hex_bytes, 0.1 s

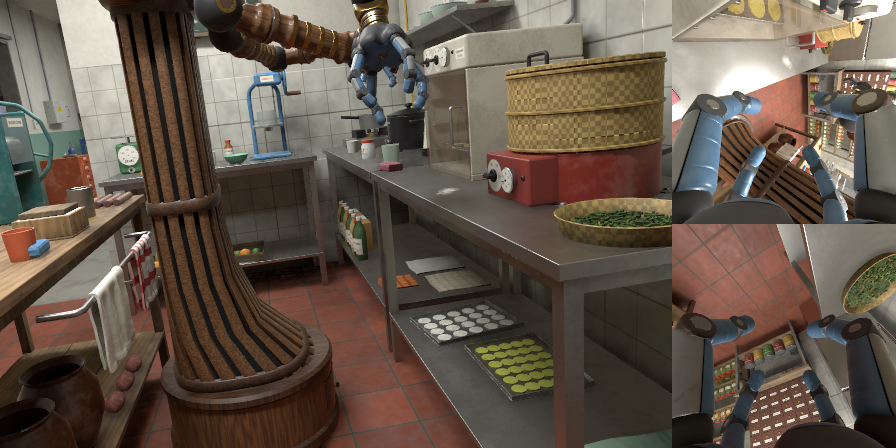R 123 4 1130, 9 86 -50, 42 -49 -76, 102, tips 0 -66 179, 55 0 179, 0 55 179, -55 0 179. L 174 -86 2013, 9 61 -79, 70 -60 -39, 101, tips 0 66 179, 55 0 179, 0 -55 179, -54 0 179. Camera 877, -2 22 98, 99 11 0

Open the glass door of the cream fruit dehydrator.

7EB7F087778481073797280082E8007D18008008007D180082F8008007EE7DC82A75679E78A97D8007D38007D280080080083080082E800800
